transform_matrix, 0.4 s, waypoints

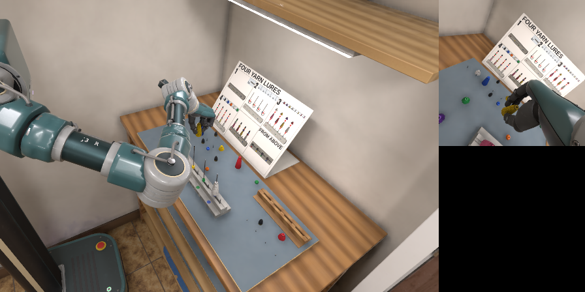R 570 1 141, 1 0 -100, 96 29 1, 11, tips 15 30 124, 24 56 126, 6 58 125, -10 41 59, -22 40 54. Camera 239 -706 750, 39 65 -66, 89 -44 10
matrix: -0.292 0.956 0.010 0.570 0.956 0.292 0.004 0.001 0.001 0.011 -1.000 0.141; gripper: 0.011; thumb: 0.015 0.030 0.124; index: 0.024 0.056 0.126; middle: 0.006 0.058 0.125; ring: -0.010 0.041 0.059; little: -0.022 0.040 0.054

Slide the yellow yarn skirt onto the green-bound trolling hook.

matrix: -0.246 0.969 0.006 0.548 0.969 0.246 0.003 -0.086 0.001 0.007 -1.000 0.176; gripper: 0.000; thumb: 0.016 0.037 0.123; index: 0.024 0.053 0.125; middle: 0.006 0.056 0.124; little: -0.021 0.041 0.054
